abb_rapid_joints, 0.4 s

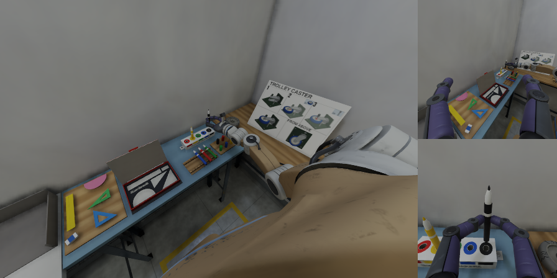R joints 12 18 13 73 -19 -4 103, 593 -437 1000, 99 0 -16, 0 -100 0, 8, tips 0 -12 145, 0 12 146. L joints -24 43 52 130 -59 30 157, 329 310 1227, 62 -78 -7, -78 -62 8, 126, tips 0 75 146, 0 -74 147. Torso joints 629. Base. Head -37 46. Camera 78 -47 1499, 56 -42 -72, -60 -80 0
T_ROB_R: MoveAbsJ [11.7,17.6,13.2,73.0,-18.7,-3.6,103.2], vmax, fine, tool0;
T_ROB_R: g_MoveTo 7.9;
T_ROB_R: Set_thumb [0.0,-12.3,145.4];
T_ROB_R: Set_index [0.0,12.2,146.0];
T_ROB_L: MoveAbsJ [-23.9,42.6,52.3,130.2,-59.4,30.3,157.3], vmax, fine, tool0;
T_ROB_L: g_MoveTo 126.1;
T_ROB_L: Set_thumb [0.0,74.6,146.0];
T_ROB_L: Set_index [0.0,-74.1,146.5];
Set_torso [628.5];
Set_base [0.0,0.0,0.0];
Set_head [-36.7,45.9];

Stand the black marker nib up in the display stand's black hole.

T_ROB_R: MoveAbsJ [13.1,17.1,12.2,64.3,-17.9,3.4,100.4], vmax, fine, tool0;
T_ROB_R: g_MoveTo 0.0;
T_ROB_R: Set_thumb [0.0,0.9,138.9];
T_ROB_R: Set_index [0.0,-9.1,135.6];
Set_base [0.2,0.0,0.0];
Set_head [-36.7,45.8];
